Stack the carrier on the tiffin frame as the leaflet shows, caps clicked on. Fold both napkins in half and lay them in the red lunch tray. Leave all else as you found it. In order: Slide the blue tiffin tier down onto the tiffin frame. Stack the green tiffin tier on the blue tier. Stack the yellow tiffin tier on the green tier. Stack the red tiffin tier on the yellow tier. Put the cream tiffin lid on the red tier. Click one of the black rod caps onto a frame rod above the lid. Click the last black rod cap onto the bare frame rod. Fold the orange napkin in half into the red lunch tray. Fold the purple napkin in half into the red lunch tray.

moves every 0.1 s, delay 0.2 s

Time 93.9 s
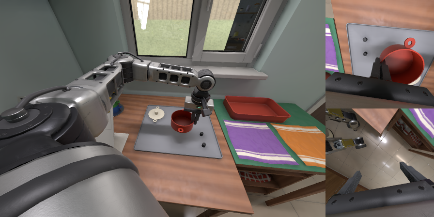C540 R593565242500600501571499571110e605507171 L531596345501600500405500531004e459534349 E545540

L453482518500517501500
L453482518500517500500
L453482517500516500500
L453482517500517501500
L454482518500517501500
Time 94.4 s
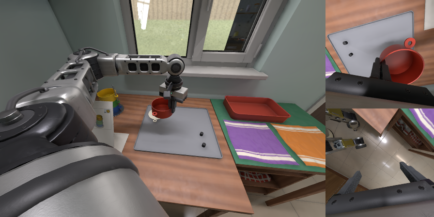C540 R592565242500600501571500571110e605507171 L502585355501600500421501562004e433531343 E545540

L454483518500517501500
L453482518501517501500
L453482518501517501500
L453482518500517500500
L454482518500517500500
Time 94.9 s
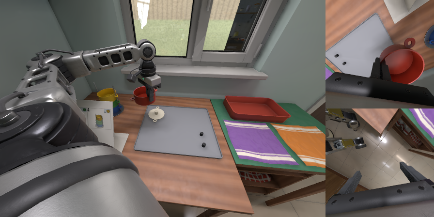C540 R592565242500600501571500571110e605507171 L479576364500600500442500582004e415532333 E545540

L454482517500517501500
L454482517501517501500
L453482518501517501500e488504488
L452485518500517501500e492505490
L453489518500518500500e494504492
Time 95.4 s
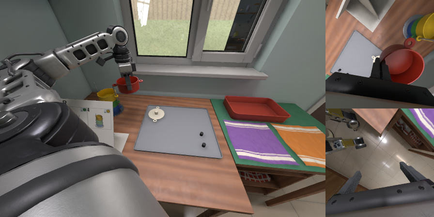C540 R592565242500600501571500571110e605506171 L451565375500600500474501597004e406533324 E545540

L452494519501518500500e495502493
L451498519501517501500e496501494
L451500519501517501500e499500498
L451501519501517501500e501500501
L454502518501516501500
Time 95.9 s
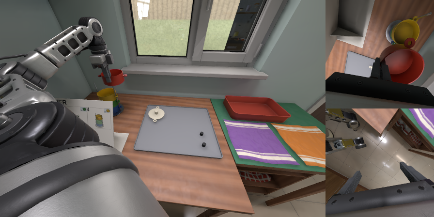C540 R593565242500600501571499571110e605507171 L427563384501600499503501600004e403534321 E545540

L458503517501514501500
L468505513501510501500
L479507509501506500500
L489507506
L495505504501501501500
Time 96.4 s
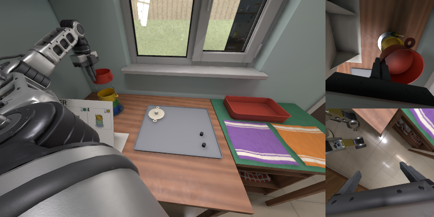C540 R592565242500600501571500571110e605507171 L406566392501600499525501597004e405533323 E545540

L498502502
hold
hold
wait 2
L501502500
L501506500
